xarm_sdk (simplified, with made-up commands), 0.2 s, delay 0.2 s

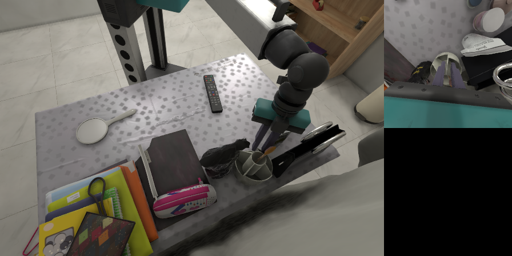R 636 -667 94, 1 -19 -98, 100 3 0, 18. Camera 505 -976 608, -15 50 -85, 94 34 3
arm.set_servo_cartesian([636.5, -667.1, 93.7, -179.9, 11.0, 91.8])
arm.set_gripper_position(121)

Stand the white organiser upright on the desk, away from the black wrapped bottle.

arm.set_servo_cartesian([636.4, -671.1, 73.1, -180.0, 11.0, 91.6])
